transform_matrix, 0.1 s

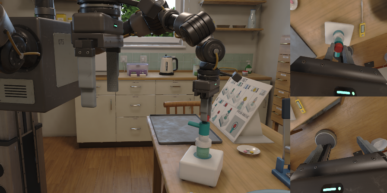R 388 -417 360, 0 0 -100, 0 -100 0, 110. L 596 -13 210, 0 0 -100, -38 -92 0, 27. Base. Camera 525 -812 442, -16 96 -21, 99 16 1
right matrix: 1.000 -0.001 0.000 0.388 -0.001 -1.000 0.001 -0.417 0.000 -0.001 -1.000 0.360; gripper: 0.110
left matrix: 0.923 -0.384 0.001 0.596 -0.384 -0.923 0.000 -0.013 0.001 0.000 -1.000 0.210; gripper: 0.027
base: 0.000 0.000 0.000

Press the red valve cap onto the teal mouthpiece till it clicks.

left matrix: 0.923 -0.384 0.002 0.596 -0.384 -0.923 0.000 -0.013 0.002 0.000 -1.000 0.208; gripper: 0.000
